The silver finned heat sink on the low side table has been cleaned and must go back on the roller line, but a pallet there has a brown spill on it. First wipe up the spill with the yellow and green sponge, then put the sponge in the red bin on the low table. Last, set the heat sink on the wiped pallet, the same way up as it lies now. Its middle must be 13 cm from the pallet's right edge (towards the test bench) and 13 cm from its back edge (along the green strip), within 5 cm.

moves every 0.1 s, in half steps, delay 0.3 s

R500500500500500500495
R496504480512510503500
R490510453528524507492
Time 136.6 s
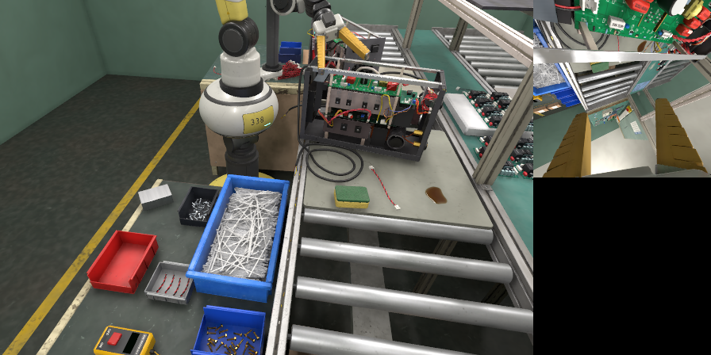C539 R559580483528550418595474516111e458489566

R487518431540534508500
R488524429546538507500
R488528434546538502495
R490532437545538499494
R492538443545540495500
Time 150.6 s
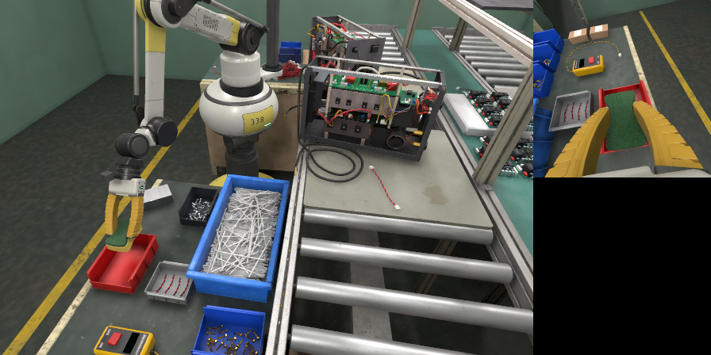C539 R396677400489577437402500517042e431545485

R498572490
R501562498
R500544500500500500523
R499522502
hold
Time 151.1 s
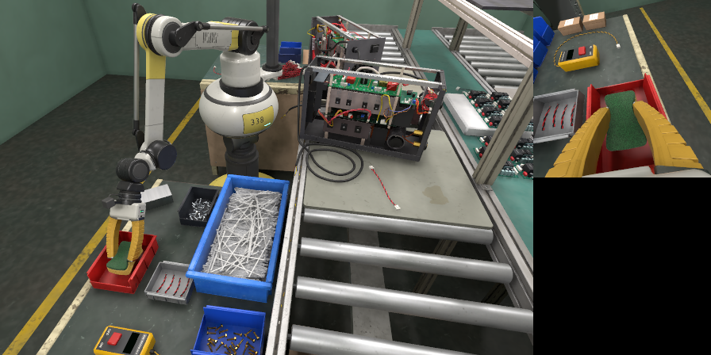C539 R396694395489576436402500517042e429562480

hold
R500500500
hold
hold
hold
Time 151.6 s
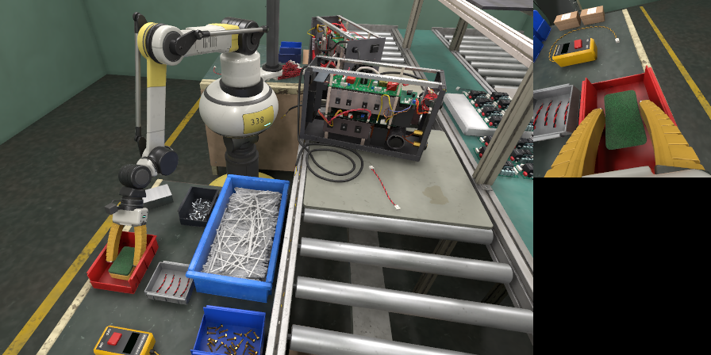C539 R395697395489576436402500517065e429565480

R501456507507506499500
R502412519515512496503
R505392531521518494500
R500404542523522493513
R495430564531528491500
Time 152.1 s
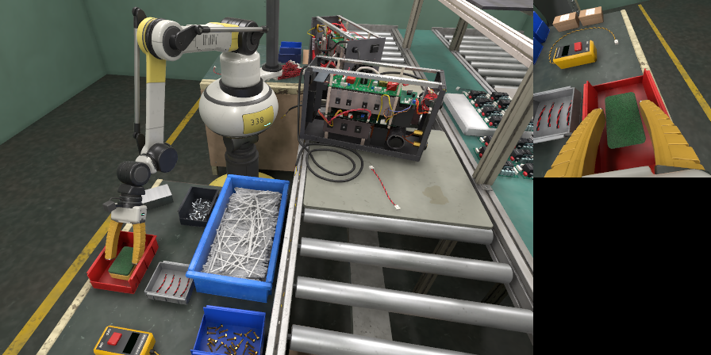C539 R396688397487580441402500521065e431555482

R492460590537534489523
R491484605539536483500
R491496605538538481506
R490502607537538478500
R492508607539538475503
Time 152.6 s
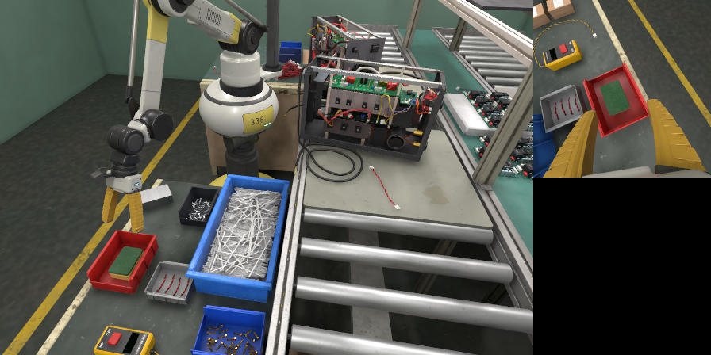C539 R395672416485594469411500545088e436533489

R493512606536536471500
R491516605535536470500
R492518607532538467500
R493520606530538466500
R493522606527538462500
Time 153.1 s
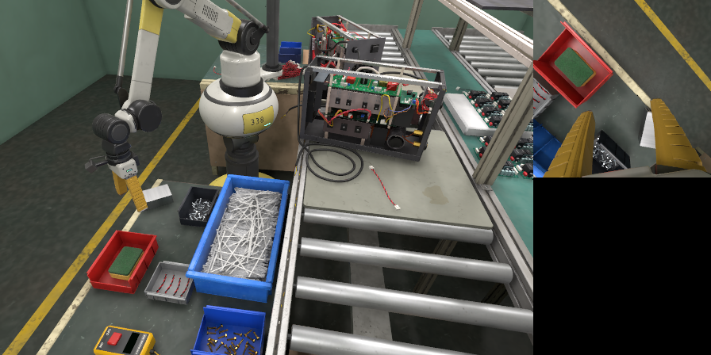C539 R393674443502600501431500572098e430532494

R493522597524534465503
R497514561516522477500
R499506524
hold
R500502500501500498503
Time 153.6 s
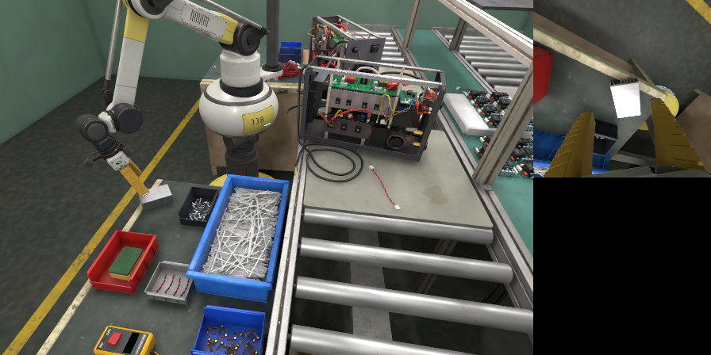C539 R392678467532593516455500589098e416540500

R500502500
hold
hold
R511534505
R523566511
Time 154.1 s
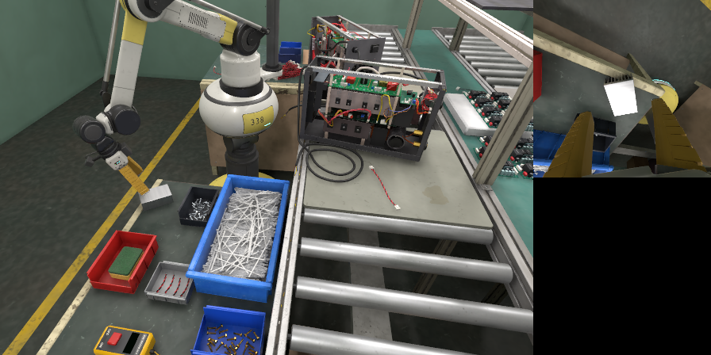C539 R392678467534593517456500590101e416541500

R528580511
R526574510500498500500
R520564510
R514552509
R506530505
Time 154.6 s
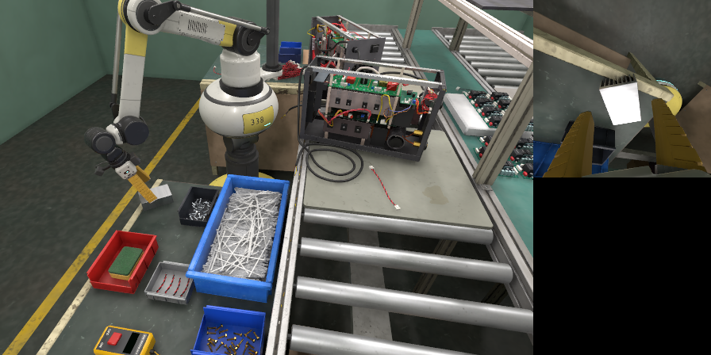C539 R397693469534593517455500589101e414551496

hold
hold
R500498500500500500460
R500500500500500500460
R500500500500500500460
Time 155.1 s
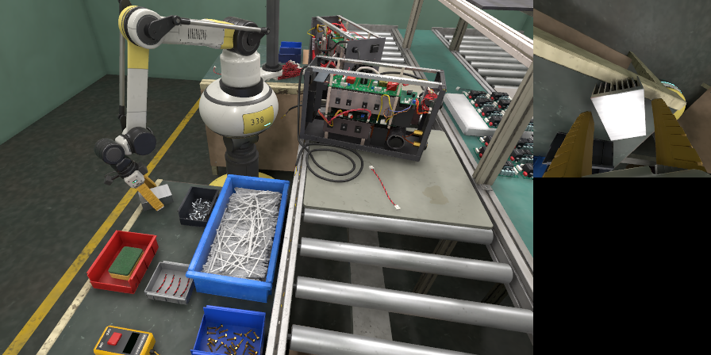C539 R399700470534593517455500589101e413557495

hold
R500500500500500500465
hold
hold
hold
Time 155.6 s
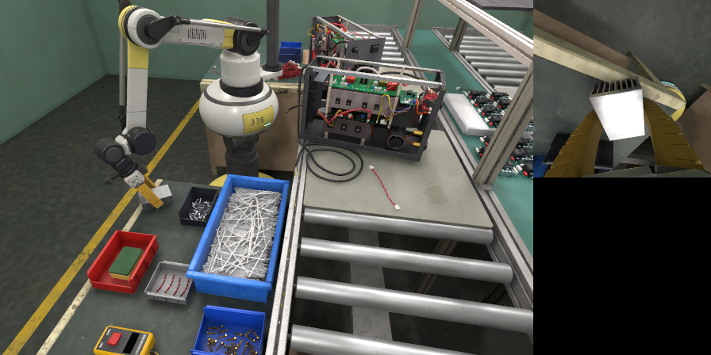C539 R399700470534593517455500589068e413557495

R504454495500504500500
R512408493500506500500
R525386490500506500500
R536390486500508500500
R551398482500508500500
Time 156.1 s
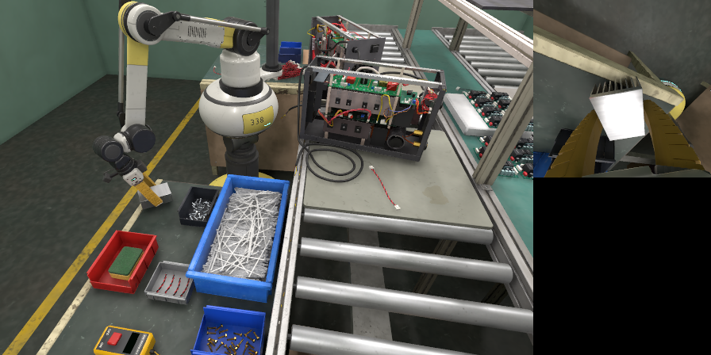C539 R400691469534593517457500590068e415549496

R565408480498510499500
R578424476499510497500
R589434472501510498500
R596446471500508500500
R598452472498508499500
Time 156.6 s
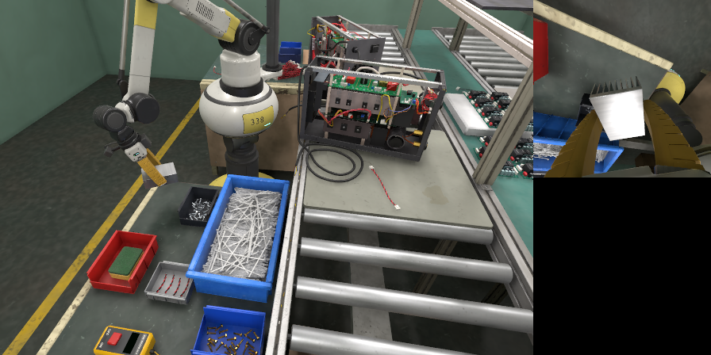C539 R414666464535593514464500593068e428526500

R603454472499510497500
R601456471499510497500
R602458469499508497500
R605458471499508497500
R605460471499510497500
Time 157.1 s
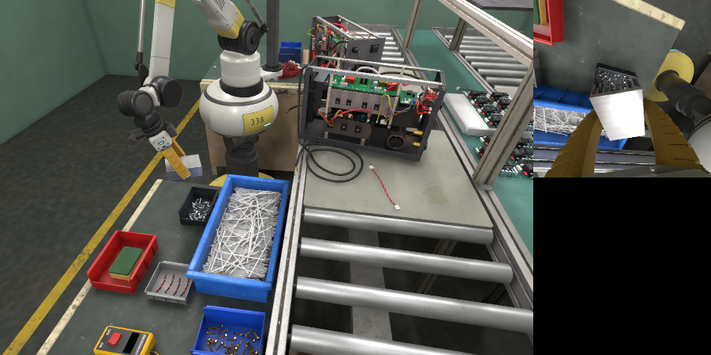C539 R440654457535593511471499596068e445514501

R604462473499510497500
R606464474498510499500
R607468476498510499500
R611470478499510497500
R608474479499508497500
